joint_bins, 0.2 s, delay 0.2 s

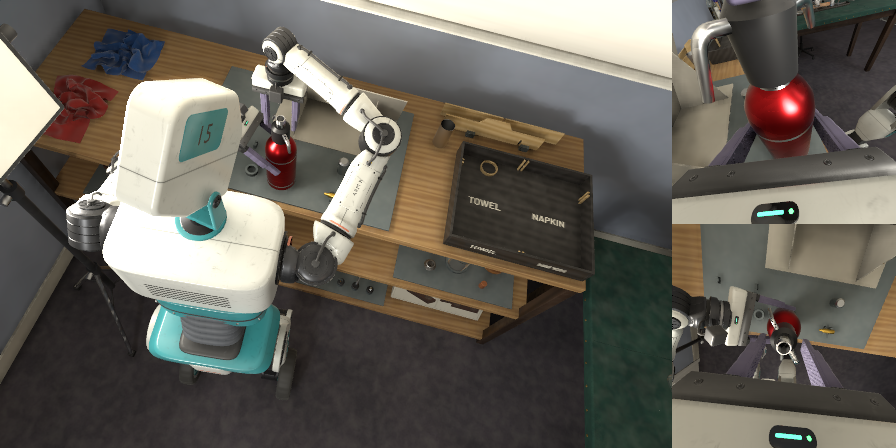R joints 112 21 -86 82 109 -104 -111, 468 -81 295, 0 0 -100, -8 -100 0, 64. L joints 51 15 -45 81 92 -78 123, 467 -85 126, -19 -81 -56, -97 23 0, 93. Torso joints 360. Base. Camera -316 -244 1271, 46 -3 -89, 14 -98 10

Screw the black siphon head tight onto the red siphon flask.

123 129 132 131 123 127 61 128 131 125 127 121 130 123 120 166 129 128 128 128
